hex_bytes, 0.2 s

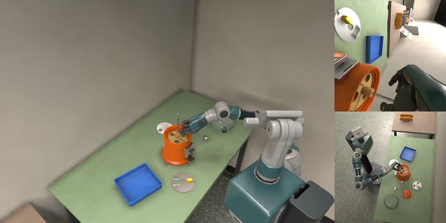R 80 842 936, -67 56 48, -58 1 -81, 26, tips 15 18 125, 15 76 126, 6 43 74, -10 40 66, -21 39 59. Base. Camera 1910, -1 61 79, 100 1 0

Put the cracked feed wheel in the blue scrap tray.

836800877800800800BA4800800800800800800800800800800800800800800800800800800
